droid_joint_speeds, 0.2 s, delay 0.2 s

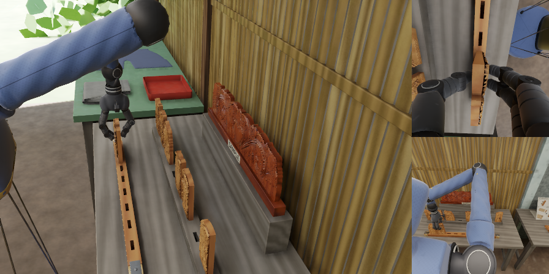R joints 115 7 -108 120 -65 14 27, 541 127 160, 0 0 -100, -100 8 0, 25, tips 0 -25 176, 15 23 178, -15 22 178. Torso joints 656. Base. Camera 384 -1250 898, 32 82 -48, 94 -35 4

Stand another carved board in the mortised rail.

[0.18, -0.01, 0.08, -0.16, -0.04, 0.27, -0.11, 0.76, 0.000, 0.000, 0.000, 0.000, 0.000, 0.000, 0.000, 0.000, 0.000, 0.004, 0.000, 0.000, 0.00]
